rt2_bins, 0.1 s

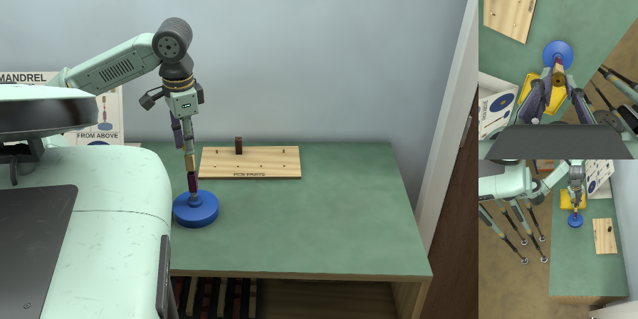R 496 -195 214, 0 0 -100, -95 -31 0, 23. Base. Camera -387 -277 830, 80 -3 -61, -7 -100 -4

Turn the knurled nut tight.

0 128 128 128 128 128 124 255 128 128 128
